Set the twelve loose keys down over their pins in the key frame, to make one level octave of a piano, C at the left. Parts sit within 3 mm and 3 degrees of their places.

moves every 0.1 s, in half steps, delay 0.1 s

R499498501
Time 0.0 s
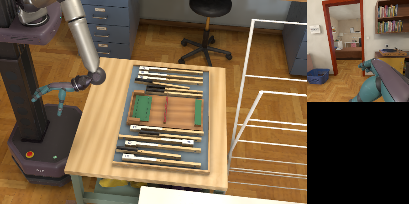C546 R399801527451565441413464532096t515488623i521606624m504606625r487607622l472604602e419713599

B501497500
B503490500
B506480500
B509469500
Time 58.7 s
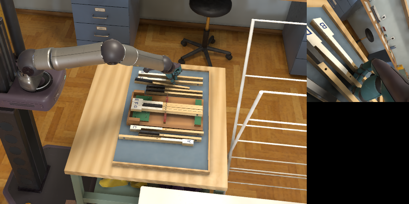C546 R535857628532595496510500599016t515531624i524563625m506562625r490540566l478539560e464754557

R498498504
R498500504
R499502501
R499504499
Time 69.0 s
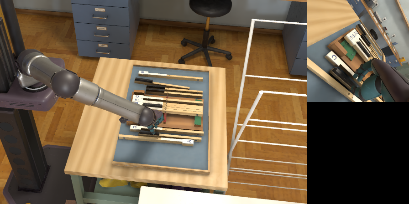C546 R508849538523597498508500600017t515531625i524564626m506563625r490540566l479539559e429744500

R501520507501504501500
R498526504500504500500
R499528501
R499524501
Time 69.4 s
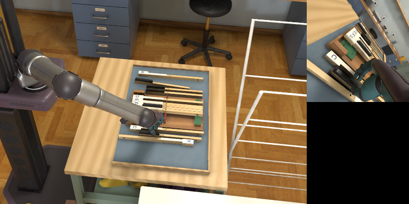C546 R508852539522597498510500599019t515530625i524564626m506564625r490540566l479539559e430747500

R499514501
hold
R499502501
hold
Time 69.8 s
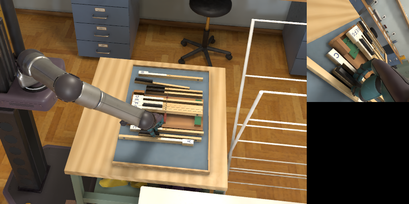C546 R508855539522597498511500599019t514530625i524564626m506564625r490540566l479539559e431748499

Rt501500500
Rt501506500i500493500m500495500
R499502499
Ri500493499m500495500
R497504497t500505500i500493499m500495500
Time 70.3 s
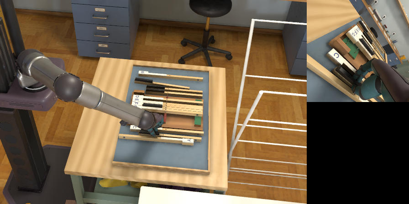C546 R508855539522597497511500599008t515535624i524558626m506559625r490540566l479539559e431748499

R499502499t500499500i500498499m500495500
Rt500501499i499497499m500499499
Rt501511496i498494497m500496497r500500499l500500499
Rt503522492i498491497m499494496r500500497l500500497
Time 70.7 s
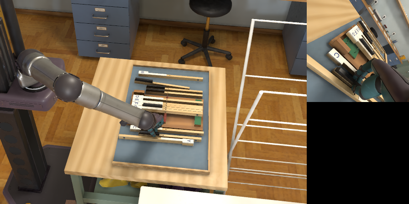C546 R508855539522597497511500599007t515534624i524557626m506557625r490540566l479539559e431748499

R499500501t503526490i498488495m499490495
R499488501r500500497
R497474500500500497500t503523491r500500497l501501498
R497450500l501501498
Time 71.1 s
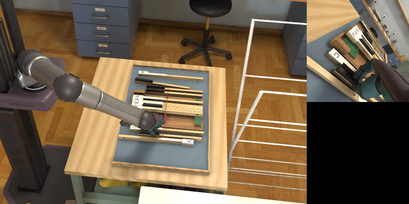C546 R509853539523597498511500599005t515537624i524557625m506557625r490540562l479539556e430747499

R497434500500500494500r500500497l501501498
R497422500500500494500m499489495r500500497l500500498
R499422501500500494500
R499432501499500496500r500501497l500500498
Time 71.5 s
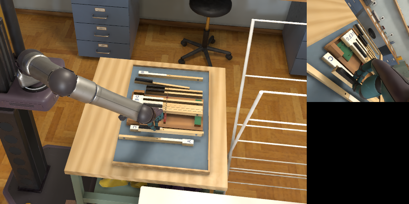C546 R508841539526597498511500599005t514536624i524556625m506557625r490540559l479540553e426739500

R499448501499500496500
R499470501
Rt504523490r500501499l500501499
R497496500
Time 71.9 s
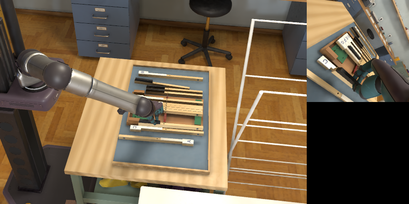C546 R508835539527596497511500599005t514536624i524556625m506557625r490541557l479540552e423735501

hold
Rm500489494r499501499l500501499
R498498504
R501498516
R504500531501500499500
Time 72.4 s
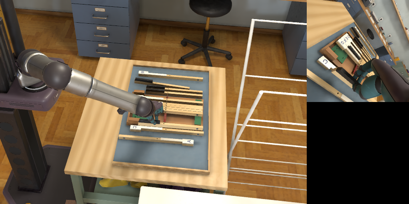C546 R508835539527596497511500599005t514537624i524556625m507557625r490542556l478542551e423734501

R507500558503502497500
R511502583504502496500
R512502608504502496500
R516504624506502497500
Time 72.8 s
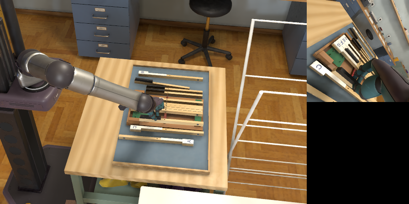C546 R510835549528596499512498599005t514537624i524556625m507557625r490542556l478542551e427734504

R517504631507502496500
R517504631507504496500
R515504622506504495500
R512504608504502496500
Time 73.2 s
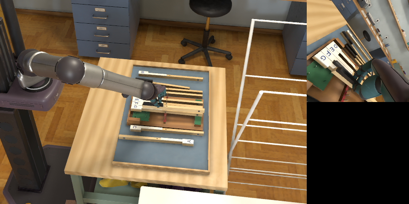C546 R513836572530595502513494599005t514537624i524556625m507557625r490542556l478542551e436735511

R508510580504502496500
R504516548
R501514521
R500508508
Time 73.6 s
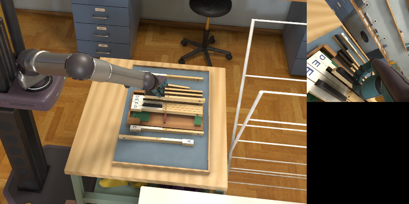C546 R515838585531595503514492599005t514537624i524556625m507557625r490542556l478542551e441737515

hold
hold
hold
hold
hold
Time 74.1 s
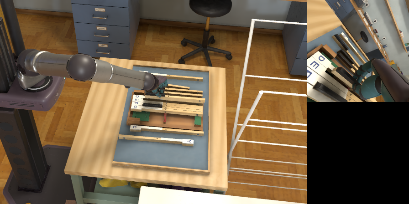C546 R515839586531595504514492599005t514537624i524556625m507557625r490542556l478542551e441738515

R497498497t505523491r500501500
hold
hold
hold
R500504500497498497500
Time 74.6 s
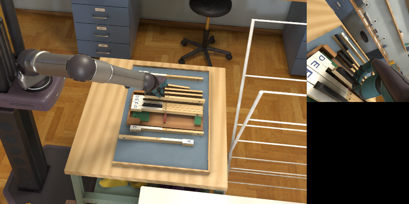C546 R515839585531595504514492599005t515536624i524556625m507557625r490543556l478542551e441738515

R500510500496498496500
R499514501497498494500
R499512501
R497510500
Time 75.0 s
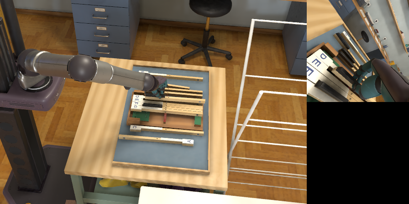C546 R515841586534594503513493599005t515536624i524556625m507557625r490543556l478542551e442739515

R497510500
R497510500500500497500
R497510500
R499506499
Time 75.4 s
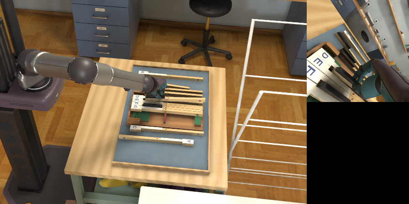C546 R515843586535594503513492599005t515536624i524556625m507557625r490543556l478542551e442741514

hold
hold
R504490499498502510500
R507480499498504518500
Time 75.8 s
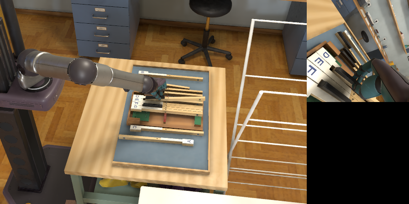C546 R515843585534594503513493599005t515536624i524556625m507557624r490543556l478542551e442741514

R506480500
R500490500t503520492i497490496m499491496
R497500500
R497506500499500499500
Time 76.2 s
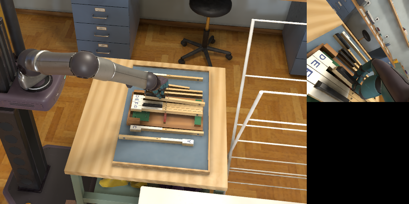C546 R516841585527596501515495599005t515536624i523557625m506557625r490543556l478542551e443737518

R497510500
R496510501500500497500
R497510500500500497500
R499510499t503522491i498488496
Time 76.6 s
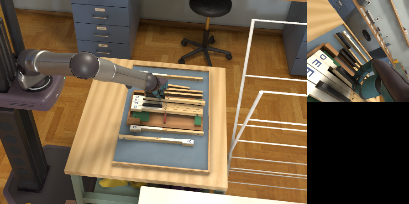C546 R515843586528596501515495599005t515536624i523557625m506556624r490543556l478542551e444738518

R499508499t503523490i498487495m499491495
hold
hold
R501498499498492510500e510496520
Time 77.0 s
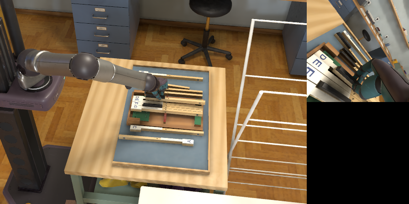C546 R515843586529596501515495599005t515536624i523557625m505556624r490543556l478542551e444739518

R503488500498484518500
R503488500498484515500
R500492500
R496498498500496500500t502517494i498491497m501494498
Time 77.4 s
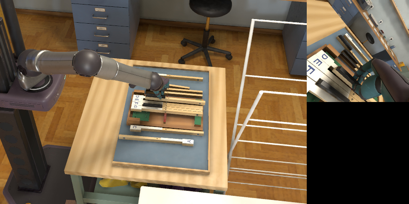C546 R516842586521598502508497600005t515536624i523557625m505556624r490543556l478542551e446738521

R496502498
R497504500500500497500m500494498
R497508500
R497510500500500497500
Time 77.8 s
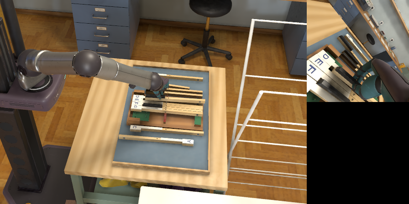C546 R516842586522598502507496600005t515536624i523557626m506557625r490543556l478542551e446738521

R499512499t502519493i499489496m500492497
R499512499500500497500t502521492i498488495m500491496
R499514499499500499500t502523491i498487495
R499514499m499490495
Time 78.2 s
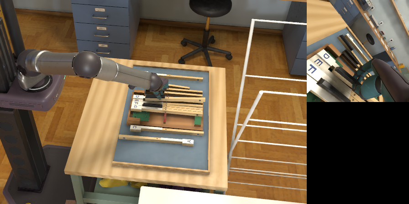C546 R515843586524597502507496600005t515537624i524557626m507557625r490543556l478542551e446739520

hold
hold
R502502496504500510500
R506492495508500520500
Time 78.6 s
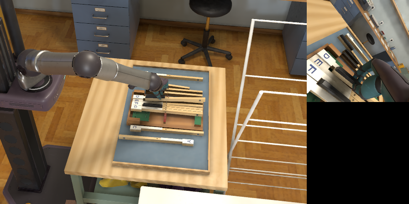C546 R515843586523597502507496600005t515537624i524557626m507557625r490543556l478542551e446739521

R504492496508500517500
R501498499504500507500
R497504500
R497508500
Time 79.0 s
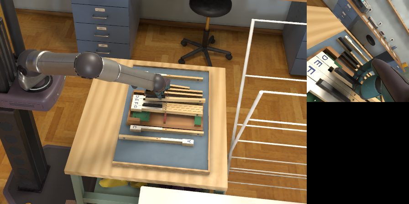C546 R516842585516599505507494600005t515537624i524557626m507557625r490543556l478542551e447740521

R499510499500500497500
R499514499
R499514499
R499518499
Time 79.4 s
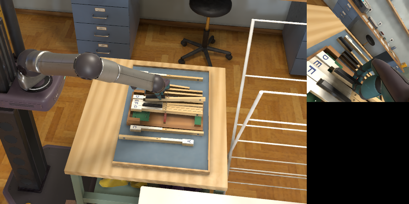C546 R516843585517598505507493600005t515537624i524557626m507557624r490543556l478542551e447741520

hold
hold
R497516497500500500500
hold
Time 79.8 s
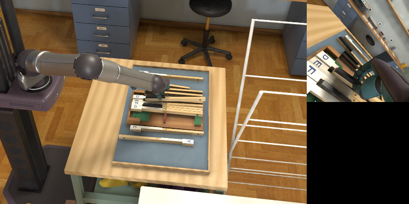C546 R516843586518598505507493600005t514537624i524557626m507557624r490543556l478542551e447741520

hold
R499520499501504501500
R499524499503508500500
R499528499504508502500
